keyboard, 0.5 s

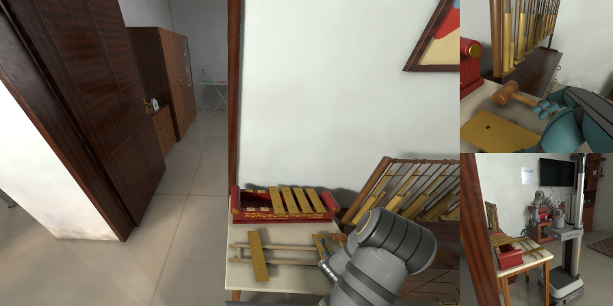R 450 743 324, 4 82 57, 100 0 -6, 58, tips 12 4 104, 18 75 106, 3 74 105. Base. Camera 817, 0 55 84, 100 0 0

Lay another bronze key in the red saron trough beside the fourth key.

> d1 f12 w5 k6 z7 thumb 0 -4 0 index 0 4 -1 middle 0 4 0
